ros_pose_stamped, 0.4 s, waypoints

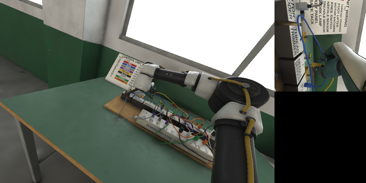R 477 -620 120, -42 -65 -64, 74 -65 17, 2, tips 17 35 125, 16 59 126, 7 45 64, -10 43 57, -22 42 52. Base. Head -52 10. Camera 266 -78 373, 48 -78 -41, -72 -61 33
pose: {position: {x: 0.4768, y: -0.6197, z: 0.1204}, orientation: {x: 0.838, y: 0.342, z: -0.349, w: 0.244}}
gripper: {position: 0.0020}
thumb: {thumb_x: 0.0168, thumb_y: 0.0347, thumb_z: 0.1247}
index: {index_x: 0.0157, index_y: 0.0588, index_z: 0.1256}
middle: {middle_x: 0.0068, middle_y: 0.0446, middle_z: 0.0638}
ring: {ring_x: -0.0101, ring_y: 0.0425, ring_z: 0.0570}
little: {little_x: -0.0222, little_y: 0.0417, little_z: 0.0518}
base: {forward: 0.0000, left: 0.0000, turn_left: 0.000}
head: {pan: -0.914, tilt: 0.169}

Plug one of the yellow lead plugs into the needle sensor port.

pose: {position: {x: 0.4725, y: -0.6287, z: 0.1052}, orientation: {x: 0.833, y: 0.346, z: -0.361, w: 0.238}}
gripper: {position: 0.0000}
thumb: {thumb_x: 0.0168, thumb_y: 0.0433, thumb_z: 0.1225}
index: {index_x: 0.0168, index_y: 0.0508, index_z: 0.1233}
middle: {middle_x: 0.0066, middle_y: 0.0446, middle_z: 0.0636}
ring: {ring_x: -0.0103, ring_y: 0.0427, ring_z: 0.0567}
little: {little_x: -0.0219, little_y: 0.0417, little_z: 0.0519}
